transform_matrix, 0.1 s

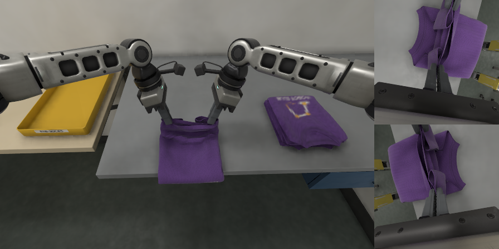R 495 -74 898, -14 29 -95, 99 2 -15, 3. L 493 58 899, -13 -30 -95, -99 -2 14, 4. Base. Head 0 49. Camera 119 0 1302, 66 0 -75, 0 -100 0
right matrix: 0.025 0.989 -0.144 0.495 0.957 0.018 0.289 -0.074 0.289 -0.145 -0.946 0.898; gripper: 0.003
left matrix: 0.066 -0.989 -0.130 0.493 -0.954 -0.024 -0.299 0.058 0.293 0.144 -0.945 0.899; gripper: 0.004
base: 0.000 0.000 0.000
head: 0.001 0.851

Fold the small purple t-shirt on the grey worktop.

right matrix: -0.004 0.997 -0.081 0.483 0.955 0.028 0.297 -0.074 0.298 -0.076 -0.952 0.923; gripper: 0.001
left matrix: 0.045 -0.997 -0.064 0.479 -0.954 -0.024 -0.299 0.057 0.297 0.074 -0.952 0.924; gripper: 0.001
head: -0.001 0.849
